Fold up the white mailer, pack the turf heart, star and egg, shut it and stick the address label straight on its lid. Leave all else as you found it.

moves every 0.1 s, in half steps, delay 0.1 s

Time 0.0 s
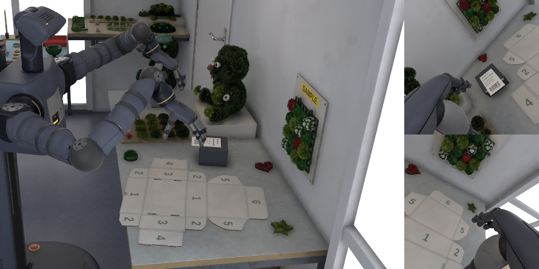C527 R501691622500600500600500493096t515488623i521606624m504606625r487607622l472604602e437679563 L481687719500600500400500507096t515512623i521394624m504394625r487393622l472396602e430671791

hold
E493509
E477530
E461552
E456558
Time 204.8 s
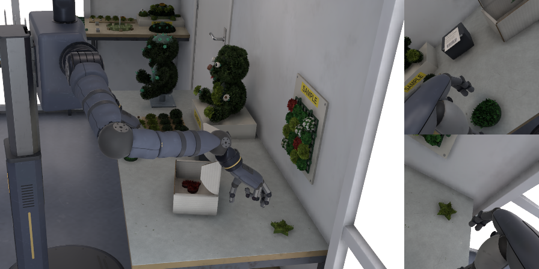C527 R553722585500600500600500494078t515500625i524593626m506593625r490540566l478539559e459659549 L449742702500600500401500486077t515499625i524407625m506407625r490460566l479461560e368717752

R543518512500512500500t501506501i500499500m500497500r500500499 L504536501500510500500m500501500
R563526523500518500500t501500500i500501500m500499500r500500501 L506542501500510500500
R577530527500522500500t500505500i500498500m500497500r500500499l501500499 L506538501500508500500
R581534527500522500500t500499499m500499500r500500501l501500501 L502534502
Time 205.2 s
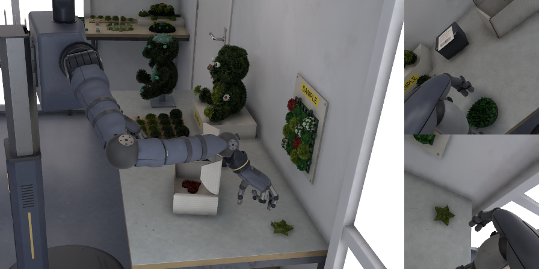C527 R561726588500600500599500485074t515503625i524593626m506591625r490540566l478539559e464672556 L450748702500600500400500491077t515499625i524407625m506407625r490460566l479461560e368716755

R577536527498522498500t500501500i500500499m500498500r500500499 L500530500t500497500i500505500m500504500
R567544525498516498500t500506500i500497500m500495499r500500498l500500499 L498518500t500496500m500505500
R556554522500510498500t500501500i500501500m500499500r499500500l500499500 Li500505500m500505500
R540554518t500507500i500497501m500497500r500500499l500500499 L500500500t500497500i500505500m500505500
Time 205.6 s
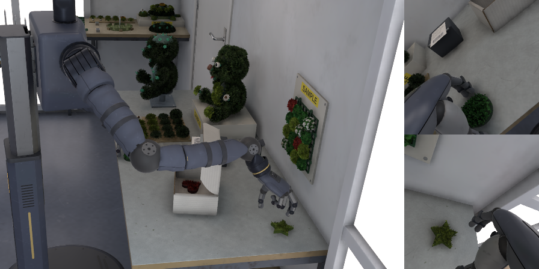C527 R578734594499600500596501471071t515504625i524592625m506589625r490540565l479539559e478684575 L450754702500600500400500493072t515497625i524411625m506410625r490460566l479461560e367715756

R526546514t500497500i500499500m500503501r500500502l500500501 Lt500496500i500505500m500505500
R513526506498500500500m500502500r500500501 Li500505500m500505500
Lt500496500i500505500m500505500
Lt500496500i500505500m500505500
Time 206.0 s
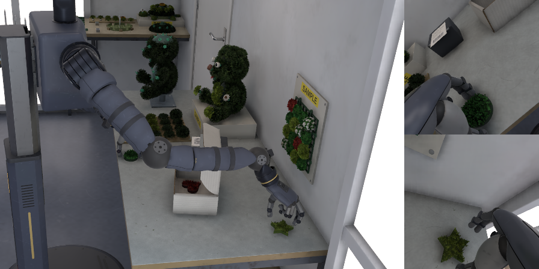C527 R584744597499600500595501469068t515506625i524589626m506589626r490540566l479539559e483686586 L450754702500600500400500493062t515493625i523417625m506416625r490460566l479461560e367715756

Li500505500m500505500
Lt500496500i500505500m500505500
Lt500496500i500505500m500505500
R502500498 Lt499500500i500501500m500505500
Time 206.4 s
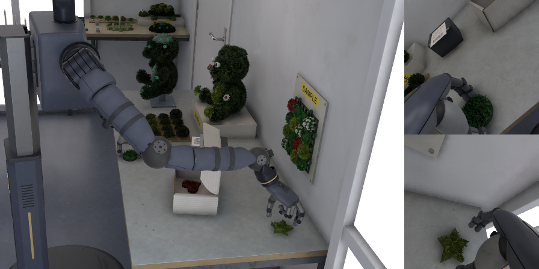C527 R584744597500600500595500469070t515504625i524590626m506590625r490540566l479539560e483686586 L450754702500600500400500493053t515490625i523422625m506422625r490460566l479461560e367715756

Lt500501500m501505500
Lt500496500i500502500m500501500
Lt501487499i500505499m500503499r500500498l500500498
Lt501480498i499508499m500505498r500500497
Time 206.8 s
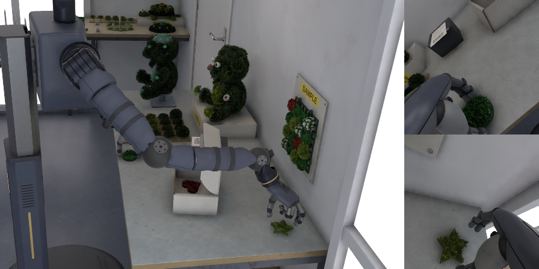C527 R585744597500600500595500469070t515504625i524590626m506590625r490540566l479539560e483686586 L450754702500600500400500493051t515490625i524424625m506425625r490460566l479461560e367715756

Li499508499m500507498l501500497
R500512500500504500500m500499500 Lt501481498i499510499m500509498r500500497
R502532500500512500500t500506500i500497500m500496500r500500499l500500499 Lr500500497l501499497
R504544501500512500500t500501500i500500499m500499500r500501500l501500500 Lt501481497i499511498r500500497
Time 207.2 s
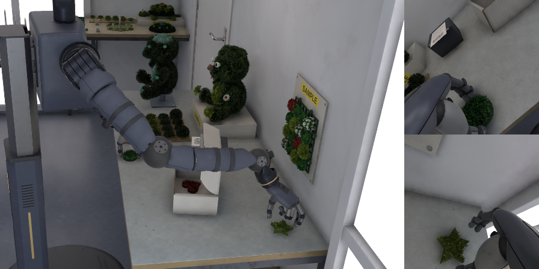C527 R585746597500600500594500466070t515504625i524590626m506589625r490540566l479539560e483686586 L450754702500600500400500493048t515488625i524424625m506425625r490460562l479461556e367715756

R502546500t500507500i500496500m500496500r500501499l500500499 Lr500500497l500500498
R500532500t500498500i500501500m500501500r500500501l500500501 Lr500500497l500500498
R500514500
Ri500501500 Lr499499498l500499498
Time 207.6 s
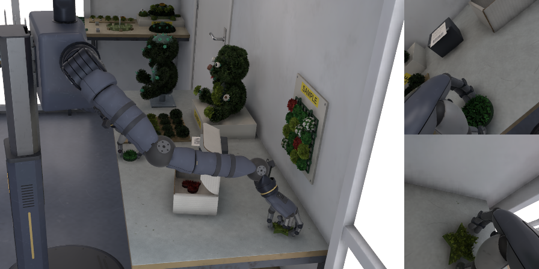C527 R585754597499600500593501463064t515508625i524588626m506587625r490540566l478539559e485688592 L450754702500600500400500493048t515488624i524425625m506425625r491460559l479460553e367715756

hold
Rt500502500i500495500m500495500
R500498500500502500500 Lt502481498r500499499l500499499
Ri500495500m500495500
Rt500502500i500495500m500495500
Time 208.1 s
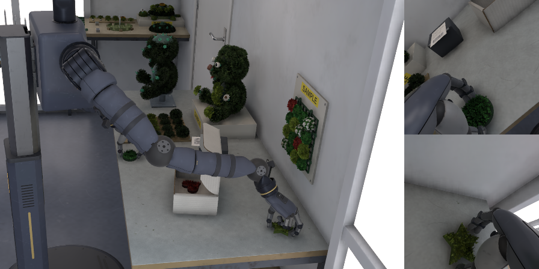C527 R585754597500600500593500462062t515507625i524585625m506584625r490540566l478539560e485688592 L450754702500600500400500493048t515488624i524425625m506425625r490459557l479459552e367715756

R500500500i500495500m500495500 Lt502480497r500498499
Rt500502500i500495500m500495500
Rt500503500i500495500m500495500
Ri500495500m500495500
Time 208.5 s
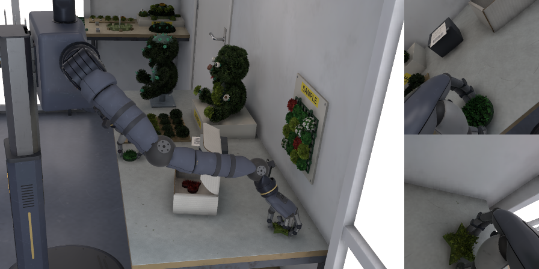C527 R585754597500600500592500462055t515509625i524579625m506579625r490540566l478539560e485688592 L450754702500600500400500493048t515488625i524425625m506425625r490457556l478458551e367715756

Rt500503500i500495500m500495500
Rt500503500i500495500m500495500
Rt500504500i500495500m500495500
Rt500505500i500495500m500495500
